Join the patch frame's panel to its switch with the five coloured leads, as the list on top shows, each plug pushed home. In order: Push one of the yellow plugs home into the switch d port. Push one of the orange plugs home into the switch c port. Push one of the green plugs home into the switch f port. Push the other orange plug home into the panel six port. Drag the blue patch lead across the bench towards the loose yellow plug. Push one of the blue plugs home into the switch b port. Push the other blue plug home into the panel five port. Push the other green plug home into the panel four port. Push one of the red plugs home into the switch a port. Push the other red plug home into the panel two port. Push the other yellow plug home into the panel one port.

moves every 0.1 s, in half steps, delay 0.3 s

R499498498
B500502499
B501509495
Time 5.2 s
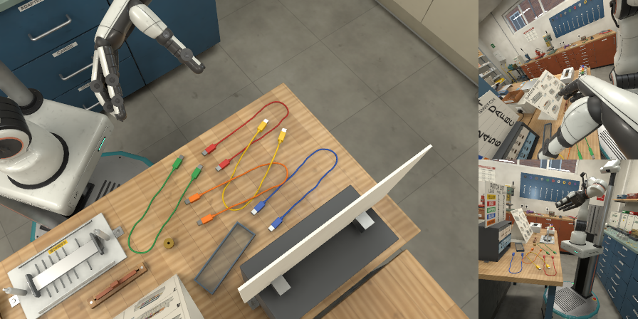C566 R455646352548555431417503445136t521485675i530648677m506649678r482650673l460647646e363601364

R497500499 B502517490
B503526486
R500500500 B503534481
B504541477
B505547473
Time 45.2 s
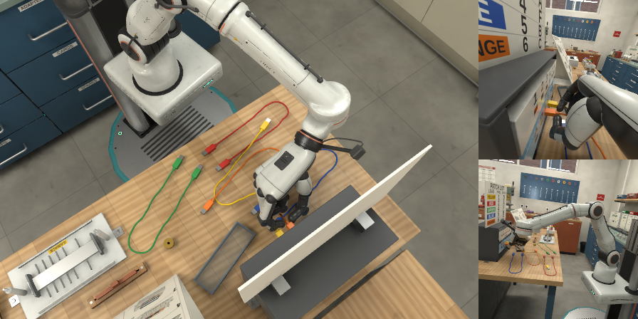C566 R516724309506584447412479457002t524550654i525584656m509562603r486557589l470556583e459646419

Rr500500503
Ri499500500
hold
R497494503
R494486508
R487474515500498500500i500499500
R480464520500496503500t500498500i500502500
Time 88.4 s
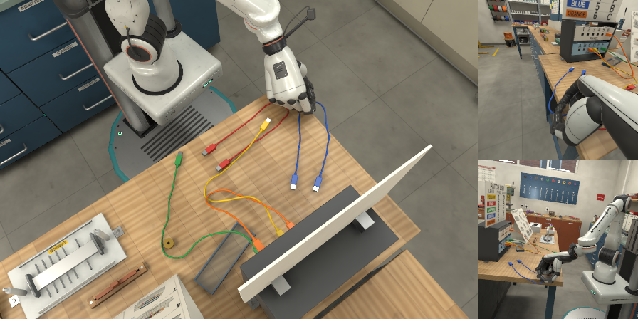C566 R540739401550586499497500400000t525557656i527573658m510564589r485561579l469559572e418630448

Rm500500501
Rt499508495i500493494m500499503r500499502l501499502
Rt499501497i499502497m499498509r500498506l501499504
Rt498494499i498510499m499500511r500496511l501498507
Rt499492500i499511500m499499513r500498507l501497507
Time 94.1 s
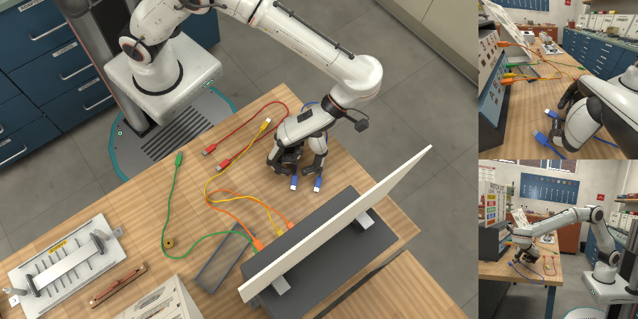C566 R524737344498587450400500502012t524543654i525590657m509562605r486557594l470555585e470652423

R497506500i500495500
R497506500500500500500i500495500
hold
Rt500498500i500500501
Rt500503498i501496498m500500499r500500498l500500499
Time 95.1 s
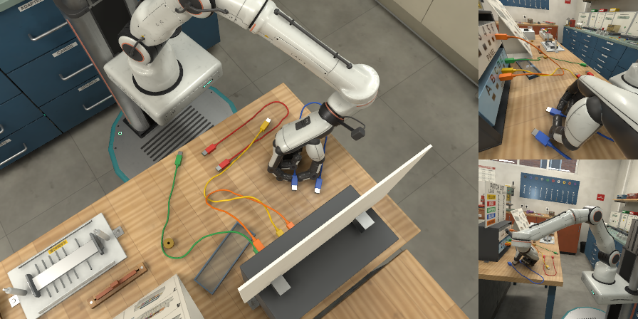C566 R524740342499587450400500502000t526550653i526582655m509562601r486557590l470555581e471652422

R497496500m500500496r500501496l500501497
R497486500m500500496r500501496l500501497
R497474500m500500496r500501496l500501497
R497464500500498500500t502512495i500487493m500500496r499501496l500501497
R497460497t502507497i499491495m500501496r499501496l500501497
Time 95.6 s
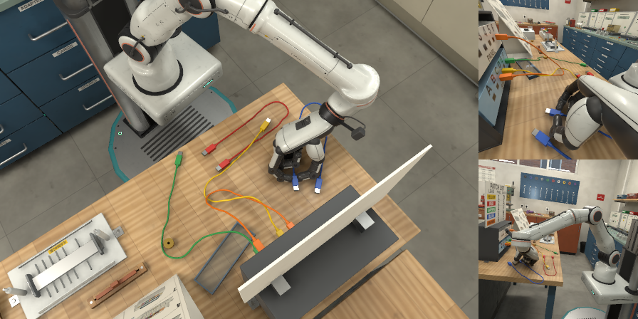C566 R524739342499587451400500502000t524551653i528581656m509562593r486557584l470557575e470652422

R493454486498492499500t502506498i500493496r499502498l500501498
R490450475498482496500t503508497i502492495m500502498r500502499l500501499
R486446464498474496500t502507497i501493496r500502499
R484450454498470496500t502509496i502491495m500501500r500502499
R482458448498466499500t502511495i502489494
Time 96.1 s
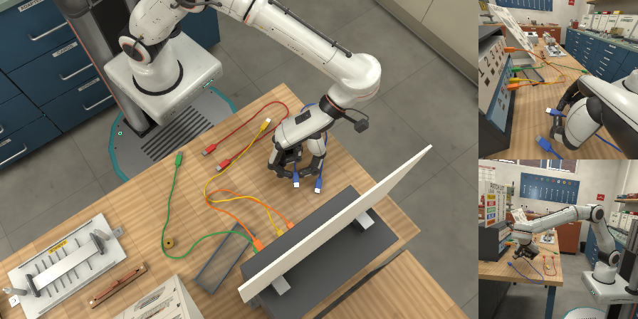C566 R523727338506587450400502492001t525550654i526581656m509564588r486559580l469559572e465647424

R482468448499466502500t502513494i502487493
R485484450497468503500t503515493i503485492
R488498456497474503500t503517492i504483490
R495508466499482502500
R499518473499488502500t503519492i501482490
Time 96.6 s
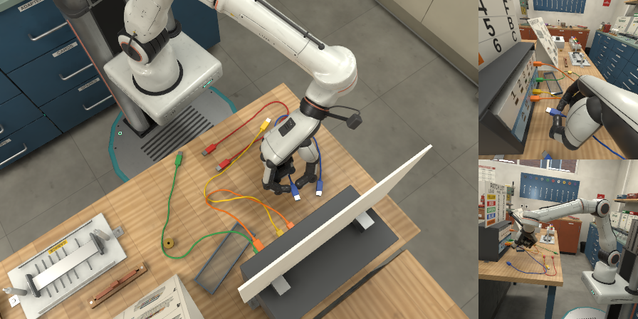C566 R520719325520587454407501462001t525550653i527581656m509564589r486561579l469560572e453640426

R503520484i498482489
R502514491
R500504497
R498500499t502519490i504481489
Rt501515493i503485492r499501499
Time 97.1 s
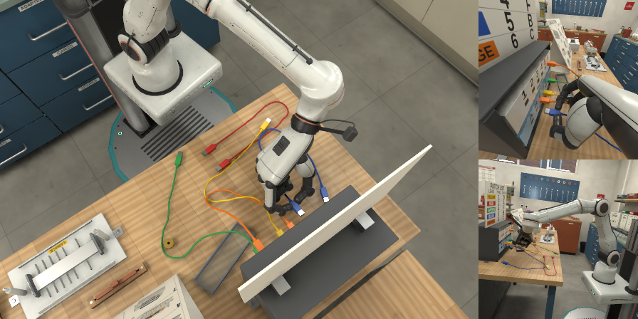C566 R521723319522587456410500455001t525551654i525581657m509564589r486561579l469560572e453641424

Rt501510496i501489495m500501498l500501499
Rt502508497i500490496m500500499
Rl501500500
Rt502509496i502490495m500500501
R500498500
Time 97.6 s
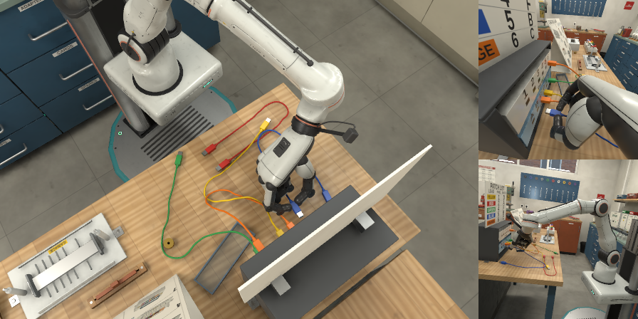C566 R521723319522587455410500456001t524551654i526581657m509564588r485561578l468560571e453641424

R501498496502500501500
R504496493500502503500
R505496491
R506498490
R505496488499500502500t502511495i502488494m500499501r500500501l500499501
R506498490t502513494i502486492
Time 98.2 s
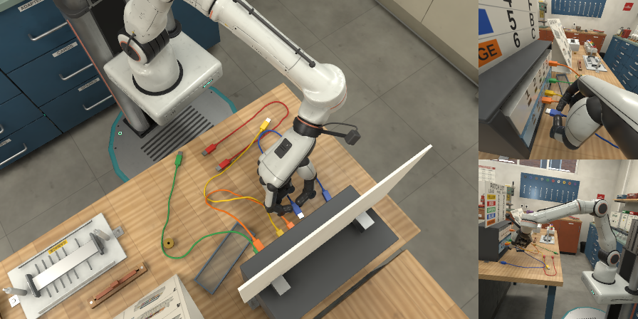C566 R522723318521587455410499456001t524551654i526581657m509565588r485561578l469560571e455642422

R505498491t503515493i503484491
R504498493t503517492i504482490l501500500
R504498493t503519491i504481489
R504500493500502500500
R506500492500504500500
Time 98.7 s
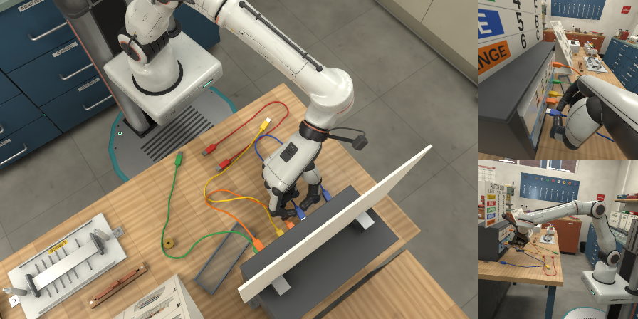C566 R524723315520587455410498457000t524551654i526581657m509564589r485561579l468559572e457644420

R506502492500504500500t505520491i503480488
R508500491500504500500
Rt506519491
R506502490
hold
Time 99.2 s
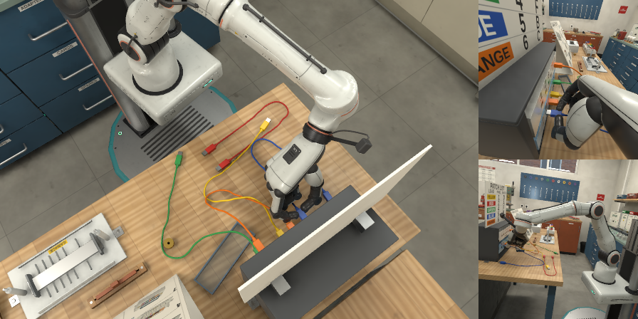C566 R524723314518587454409498459000t521552654i529581658m509564589r485561579l468559572e460646419

hold
R500502497504512493500
R495502506505524485500
R493502505503518490500
hold
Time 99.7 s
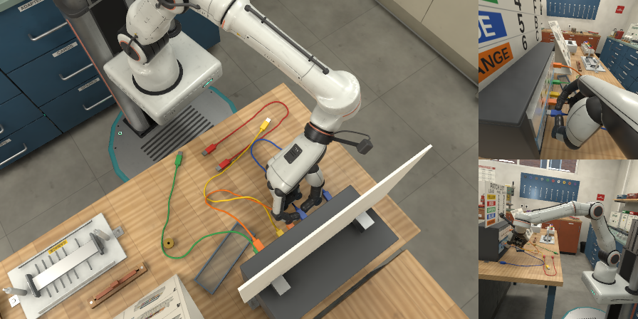C566 R525723314518587454407500464000t521552654i531581658m509564589r485561579l468559572e460647418

R497498500t505517492i499481489r500500499
R500498497t504513494i498485492m500501499r500501499l500501499
R503500497i500486492
Rt505516493i504483491l501500500
R501498498t504514494i503485492
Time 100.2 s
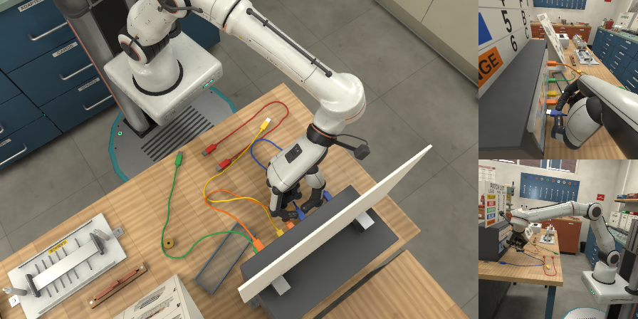C566 R524723314518587453404505472000t522551654i526581658m509564589r486562579l468560571e461648417

Rt504515493i502483491
R497498497t505517492i501482489
R496500499t505516493i502484490
R497500500t506518492i504482489
R498500499t506520491i504480488
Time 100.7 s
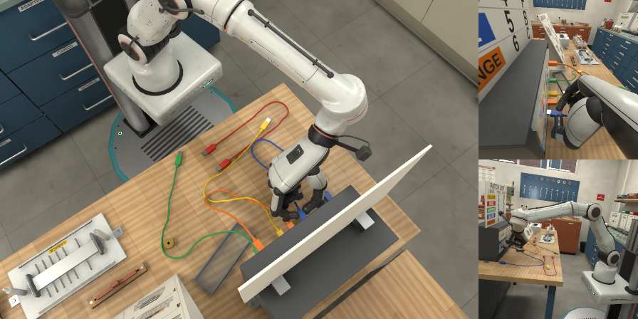C566 R525723314518587453404505472000t521551654i526581658m509565588r486562579l469560572e462648417

R501500496t506520490i503479487m500499501r500499500
R504498493t505520490
R504500493
R504500493
hold
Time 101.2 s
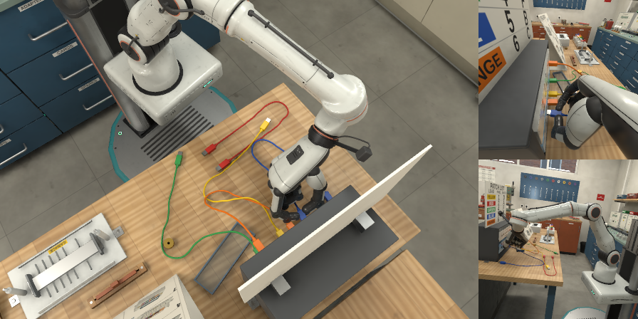C566 R525723313518587453404504472000t521551654i525581658m509564589r486561579l469560572e462648416

hold
hold
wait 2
R498500496502494501500
R497498497500492503500
R500498497500504503500
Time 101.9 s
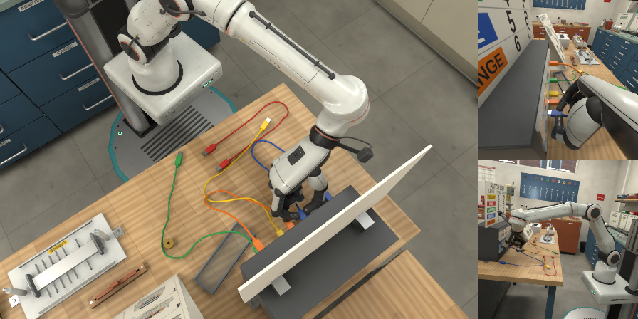C566 R525723313518587453404504472000t520551654i525581658m509564589r486561579l469560572e462649416

R503500497502518501500
R503500497500514500500
R502500494
hold
R502498491
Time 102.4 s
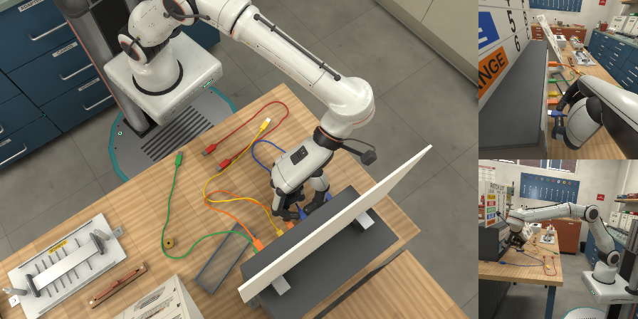C566 R526723313513587453403503478000t520551654i525581658m509564589r486561579l469560572e465651415

hold
R501498490
hold
hold
R498498493500498500500
R497498495500496500500
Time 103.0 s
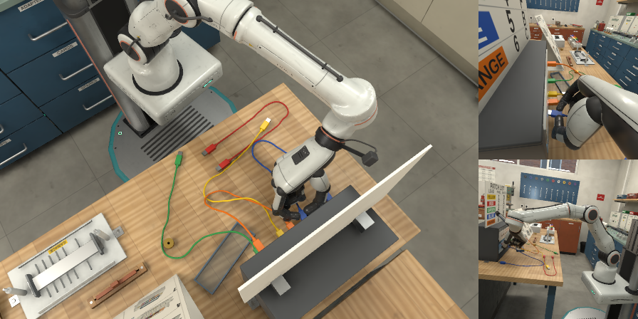C566 R526723313513587453403503478000t520551654i525581658m509564589r486561579l469560572e466652414

R495500493500496500500
R494498492501496498500
R495498490501494498500
R495498490500494500500
R498500490
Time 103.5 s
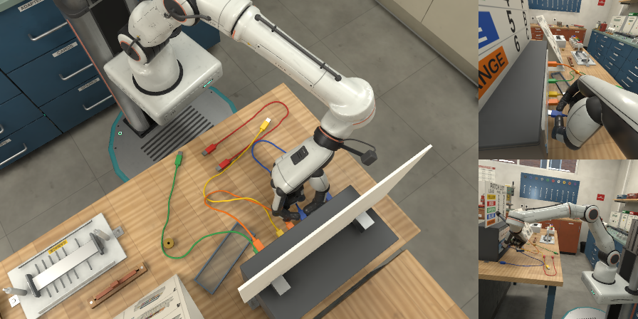C566 R525723313514587453403503475000t520551654i525581658m509564589r486561579l469560572e464650415

R499500489
R499500489
hold
hold
R498500496
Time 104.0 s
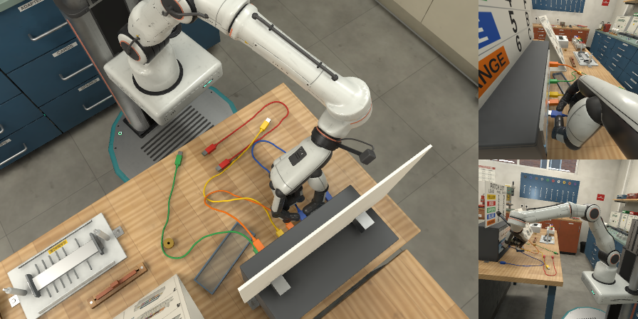C566 R525723312515587453404502473000t520551654i526581658m509564589r486561579l469560572e464650415

R498498499l500500501
Rt506515493i503485491m500499503r500499502l501499502
R498500499t505504498i501497496m500499508r500497509l502497507
Rt505496500i500505498m500499514l501497510
Rt504495501i499506499r500498510l501498508
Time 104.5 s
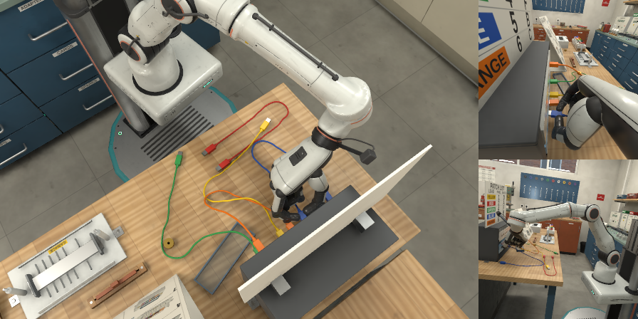C566 R525723312515587453404502473000t520551654i526581658m509563591r486560581l469559573e464650415

Rt503496501i499506501m500500507r500499507l500499506
Rt501498500r500500503l500500502
R495498503500496503500i499504501m500500502r500500502l501500501
R492498506496492507500t499501500r500500501
R491500511494488513500i499502501
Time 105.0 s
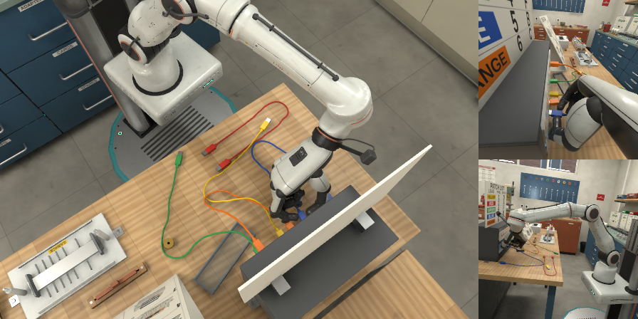C566 R525723312515587453404502473007t525546654i525586656m509562605r486557593l469556584e464650415

R490502515493486518500
R490502518492484519500i500499500
R491502516491484516500i500498500
R495504509494488513500
R497504503495492512500
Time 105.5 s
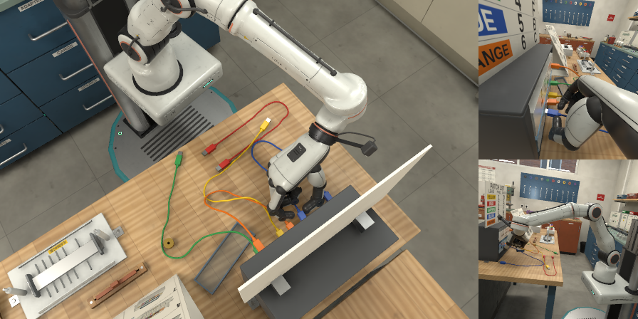C566 R523723315509586450408488462007t524547655i525589657m509562606r486557594l470556584e462647419

hold
hold
hold
R497498497t500504500i501494500
hold
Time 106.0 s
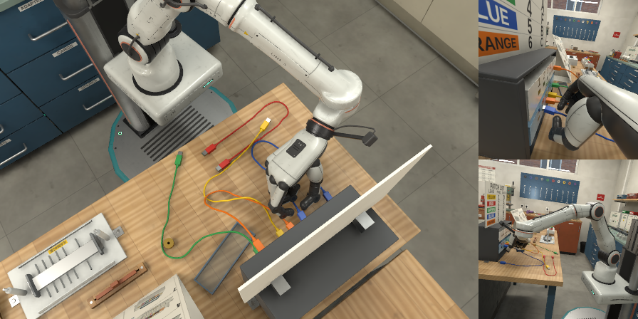C566 R523724316506585448413479456006t524547655i525587657m509562606r486557594l470556584e462647421

Rt500504500i501494499
R497498500t500503500i500494499
R494496495t500503500i500495500
R493494489t500499500i500499500
R499494489t501506497i501494497m500500498r500500498l500500499
R506496490t502510495i502490494m500499495r500500496l500500496
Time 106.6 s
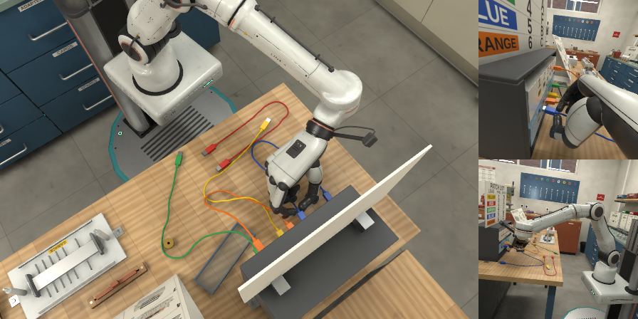C566 R522724316506585448412479456000t524552655i526579657m509562605r486557594l470556584e462647420

R509496489t503509496i502491496r500500496
R509496489t503509496i502491495m500500495r500500496l501501496
R509498487i502490495m500500496r500501496l501501497
R510502485t503510496i502489495m500501496l500501497
R509500487i502488494m500501497r499501497
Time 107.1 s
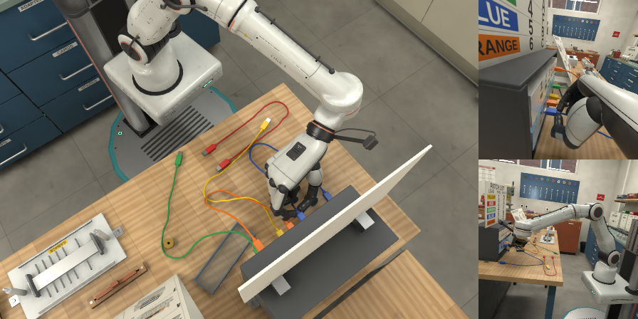C566 R523724314506585448412480457000t522553654i526579657m509561600r486557589l470556580e463648419

hold
R498496496t504510496i502487494m500501498r500501498l500501499
R493496502
Rt505511495i503486493r500501498l501500499
Rt505513494i503486492m500500499l501500499
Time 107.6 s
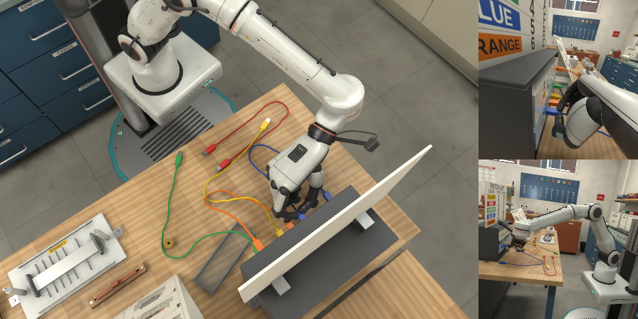C566 R523724313506585447412480457000t521555653i526579657m509562595r486558585l469557577e463648419

hold
Rt504514493i502485491m500500499r500501499l500500499
Rl500500499
Rt504510496i502490494m500500502r500500502l501499501
Rt503501499i500499497m499501505r500497505l500500504
Rt502495501i499506500m499501507r500498510l500499505
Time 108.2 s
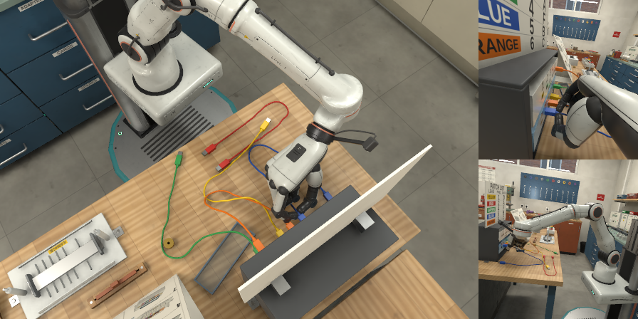C566 R523724313506585448412479456000t522555654i526577657m509563593r486560583l469558575e462647419

Rt503494501i499507500m500501506
Rt503494501i499506500m500500503l500500502
Ri500502500m500500503r500500502l500500502
Rt500499500l500500502
Rt499501500i500499500m500500502l501500502
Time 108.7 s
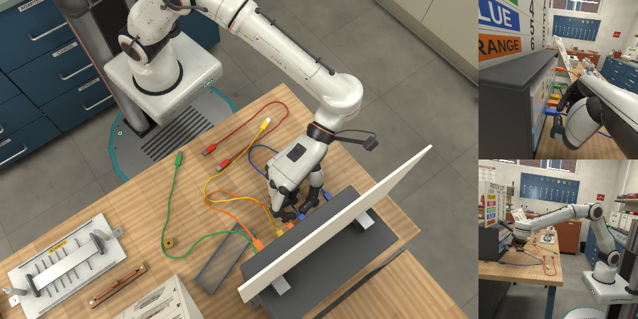C566 R523724313506585448413479456004t525549655i525585656m509564601r486557593l469557581e462647419

Rm500499502l501500502
Rl501499501
Rm500499502l500499501
Rl500499501
R496498502
R495494503
R494486508
R493474518
R494466529500498497500t500498500i500502500
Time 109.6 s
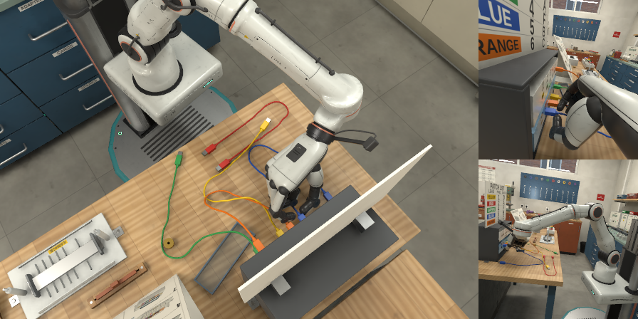C566 R522724314506585448412479456003t524549655i525584657m509562605r486557594l469556584e462647420

R508470543502494491500
R526484556505492485500t500497500i499502500
R541508566507488482500t500497500i499503500
R549532568510488482500
R547544562512490486500t500497500i499503500
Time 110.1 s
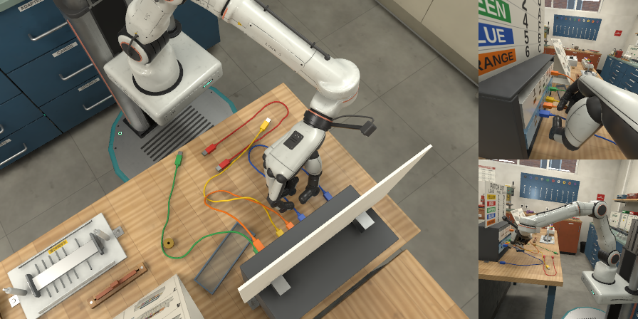C566 R524718322512585449413484453005t524547655i525586657m509562605r486557594l469556584e456642426

R541546548511492491500i500502500
R531544522508494494500
R521538500505496497500
R513526490
R505510491
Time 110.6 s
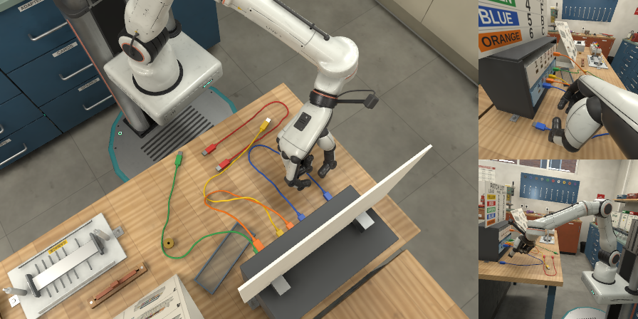C566 R538729338527586457416499445012t524543655i525590657m509562605r486557594l469556584e458642429

R500504494
R498500499
hold
hold
R500498497
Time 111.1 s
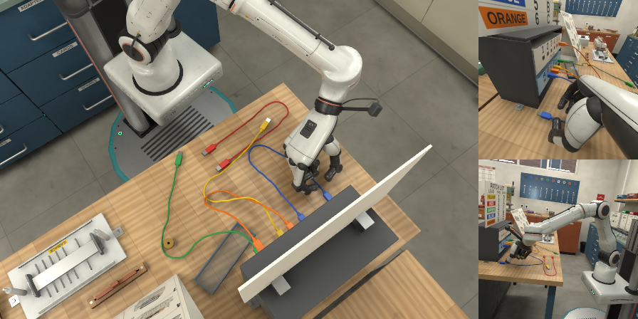C566 R540733336527587459417500444012t524543655i525590657m509562605r486557594l469556584e460644427

R503502490
R508512481
R512522476498500499500
R511528481
R506528490t500504500i500497500
R501520496t500506500i500495500
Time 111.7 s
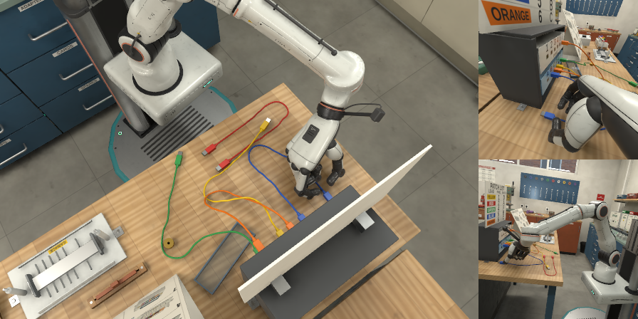C566 R543737332528587458417500445012t524543655i525590657m509562605r486557594l469556584e463646425

R498512499i500495500
R497506500i501495500
Ri501495500
Rt499502500i500495500
Rt500501499i500498499
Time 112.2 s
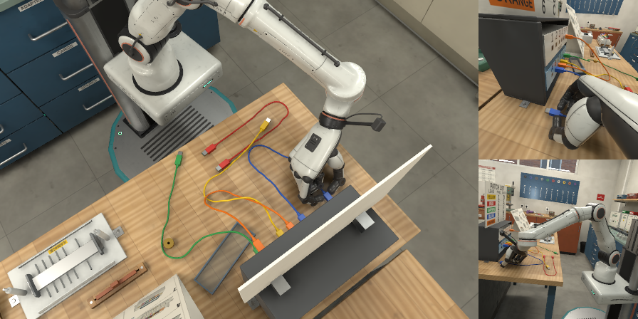C566 R544740331528586458417500444004t525549654i525585656m509562605r486557594l469556584e466648424

Rt501508496i502492495m500500497r500501496l501500497
Rt502516493i503485492m500499495r500500496l501501496
Rt501517492i503484491r500500496
Rt501518492i503483491m500500495r500500496l501501496
Rm500500495r500500496
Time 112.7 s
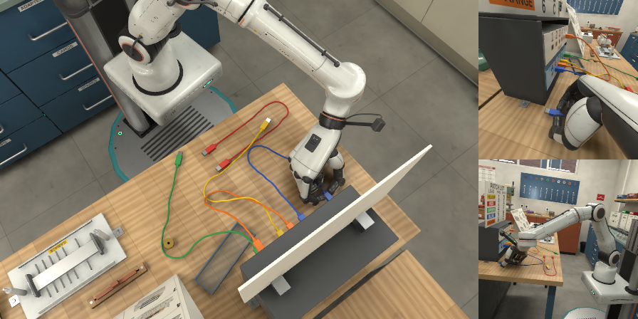C566 R544741331528586458417500444000t526550653i526581655m509562602r486557591l470556582e466648424

R495500503m500500496r499500496l500501497
R491498508i501483490m500500496r499501496l500501497
R485492514m500500496r500501496l500501497
R482486521t501516493i499484491m500500496r500501496l500501497
R479480524t501512495i497488494m500501496r500501496l500501497
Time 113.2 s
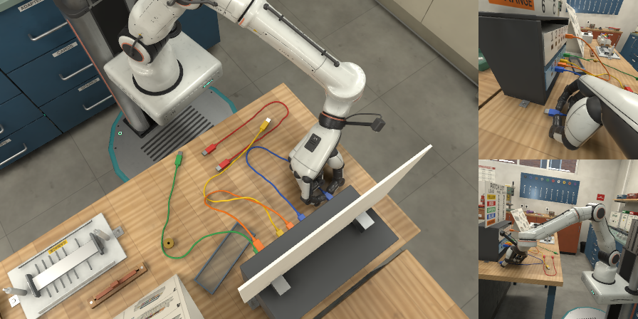C566 R543740331528586458417500444000t526551653i530581656m509561595r486558585l470558576e465647424

R478474523t502507497i499492496m500501497l500501497
R471460512500500497500t502508497m500502498r499502498l500501498
R462444502500502497500
R453428484498504496500r499502499
R452422470498504496500t501511495i502489494l501500501
